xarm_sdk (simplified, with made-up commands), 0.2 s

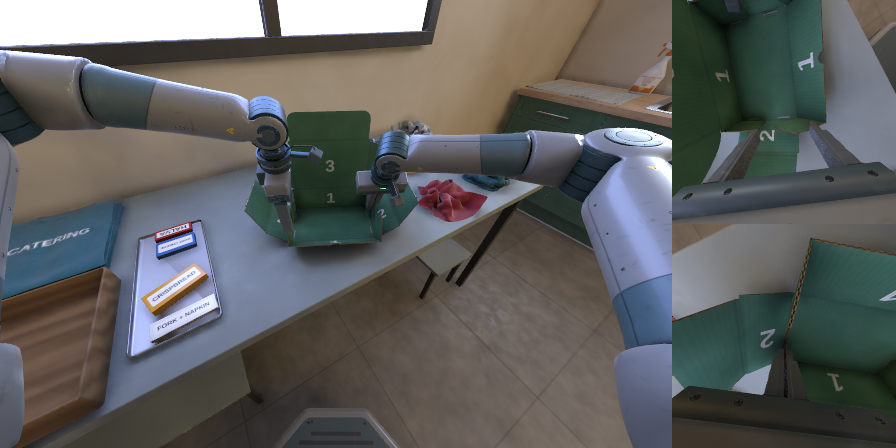R 705 -112 56, 44 4 -90, -9 100 0, 2. L 605 130 109, 21 2 -98, -97 -10 -21, 91. Base. Head 0 43. Camera 136 0 505, 73 0 -68, 0 -100 0
right.set_servo_cartesian([704.8, -111.6, 56.1, 180.0, 26.5, -174.7])
right.set_gripper_position(13)
left.set_servo_cartesian([604.9, 130.3, 109.2, -167.9, 0.1, -84.0])
left.set_gripper_position(604)
base.move(0.0, 0.0, 0.0)
head.move(0.0, 42.9)

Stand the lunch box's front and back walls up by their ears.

right.set_servo_cartesian([704.3, -110.5, 48.7, 180.0, 25.2, -174.2])
right.set_gripper_position(0)
left.set_servo_cartesian([648.0, 133.1, 102.6, -175.0, 0.1, -84.1])
left.set_gripper_position(602)
base.move(-0.1, 0.0, 0.0)
